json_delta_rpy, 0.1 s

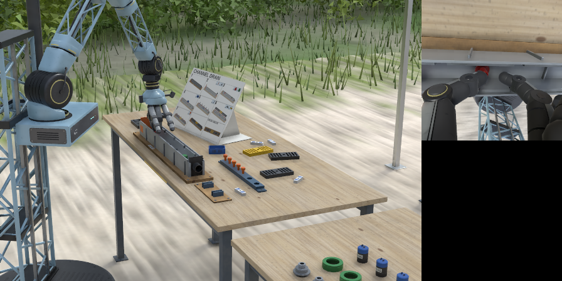R 361 446 76, 8 -8 -99, 53 -84 11, 19, tips 0 -20 172, 30 125 156, 0 22 178, -30 123 158. Base. Camera 1032 -2410 925, -14 94 -30, 99 15 0

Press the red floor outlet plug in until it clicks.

{"arm": {"grip": 0.19, "thumb": {"thumb_x": 0.0, "thumb_y": -1.3, "thumb_z": 0.5}}}
